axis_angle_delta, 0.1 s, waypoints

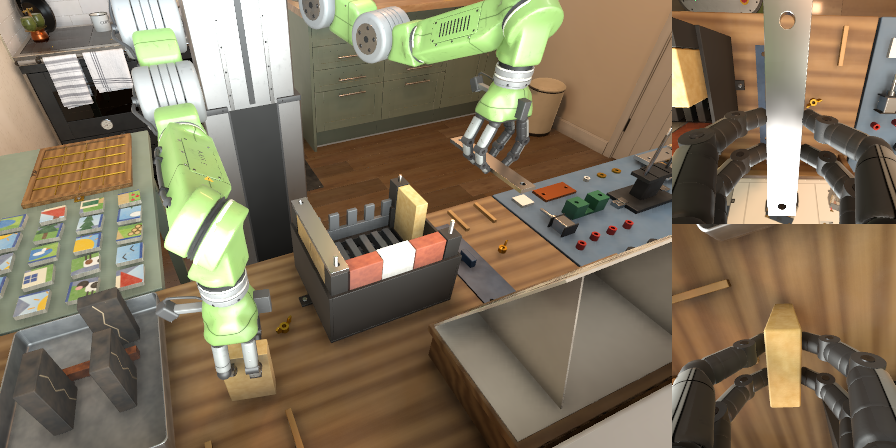R 622 -195 103, 0 -1 -100, -97 24 0, 21, tips 18 -18 146, 18 19 146, -18 19 146, -18 -18 146. L 483 338 238, 0 0 -100, 1 100 0, 26, tips 18 21 146, 18 -21 146, -18 -21 146, -18 21 146. Base. Camera 979 -189 631, -71 29 -64, 39 92 -1

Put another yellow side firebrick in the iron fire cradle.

right position: 0.0 0.0 3.3; rotation: 0.68 0.74 -0.02 0.5; gripper: 0.6; thumb: 0.0 1.9 -0.8; index: 0.0 -2.8 -1.3; middle: 0.0 -2.7 -1.2; ring: 0.0 2.6 -1.2
left position: 0.0 0.0 0.1; rotation: 0.78 -0.01 0.63 0.6; gripper: 1.1; thumb: 0.0 -1.6 -0.6; index: 0.2 2.4 -1.0; middle: 0.2 2.5 -1.1; ring: 0.2 -2.5 -1.1
base: 0.0 0.0 0.0
